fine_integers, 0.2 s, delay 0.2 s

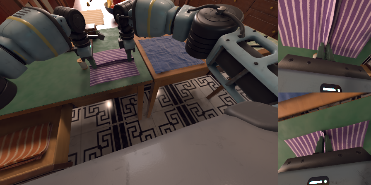R 679 -101 793, 0 1 -100, -100 1 0, 6. L 679 96 793, 1 0 -100, -100 1 -1, 6. Base. Camera 225 -21 1139, 52 -16 -84, -30 -96 0
67919,-10135,79334,-22008,22301,65,584,67851,9552,79334,-22114,22296,-91,609,0,0,0

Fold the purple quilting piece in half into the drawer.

67996,-10140,78836,-22011,22302,70,67,67907,9638,78933,-22125,22295,-57,719,-5,7,0
